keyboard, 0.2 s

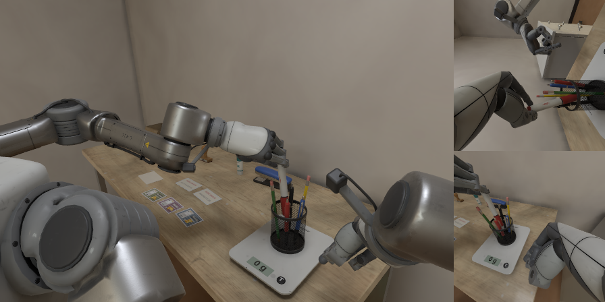R 155 334 342, -48 84 26, 69 17 71, 0, tips 22 48 87, 18 52 135, 7 47 80, -11 43 71. L 108 237 534, 66 58 47, -69 23 68, 4, tips 16 -37 134, 17 -64 135, 7 -48 68, -11 -47 60. Camera 1255, -1 35 93, 100 4 0

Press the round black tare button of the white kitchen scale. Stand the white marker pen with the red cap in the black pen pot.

L> d1 f27 s3 x4 thumb 0 1 1 index 0 -2 0
